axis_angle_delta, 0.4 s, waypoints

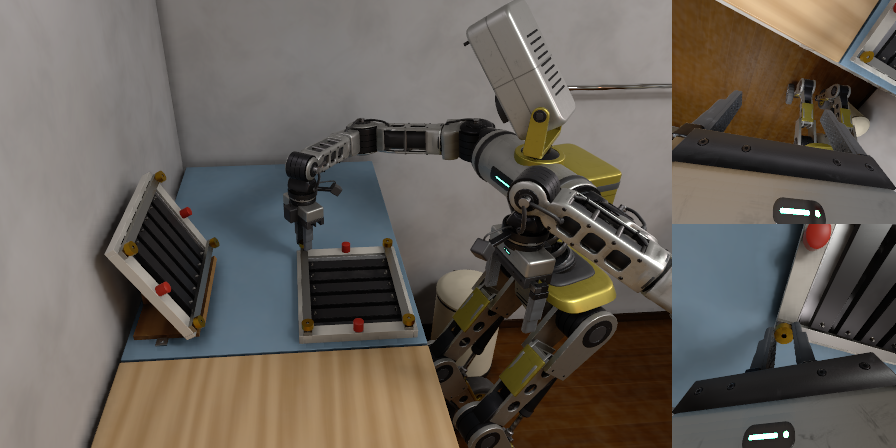R 506 -223 53, 0 0 -100, -26 96 0, 23. L 300 299 222, 0 0 -100, -7 -100 0, 110. Base. Camera 805 870 818, -28 -80 -53, -94 33 0

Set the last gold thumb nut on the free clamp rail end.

right position: 0.0 0.0 -0.4; rotation: 0.11 0.99 0.07 0.2; gripper: 0.0
left position: 0.0 0.0 0.0
